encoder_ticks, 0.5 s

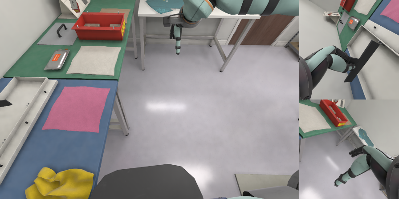R joints 109 62 -92 103 -126 76 -131, 556 -152 294, 0 0 -100, 100 0 0, 81, tips 13 -10 103, 18 89 104, 3 89 105. L joints 14 64 14 80 75 -80 10, 472 629 143, -2 25 -97, -100 -6 1, 0, tips 14 -34 104, 18 -45 106, 6 -46 105. Torso joints 280. Base. Camera 114 -6 577, 57 -7 -82, -11 -99 1
3286,2759,999,3220,611,2913,557,81,13,-10,103,18,89,104,3,89,105,2210,2771,2206,2958,2896,1138,2161,0,14,-34,104,18,-45,106,6,-46,105,280,0,0,2048

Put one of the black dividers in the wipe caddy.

3287,2761,1000,3223,610,2914,558,81,13,-10,103,18,89,104,3,89,105,2334,2712,2139,2797,2901,1214,1943,0,17,-61,90,16,-25,95,4,-34,98,280,0,0,2048
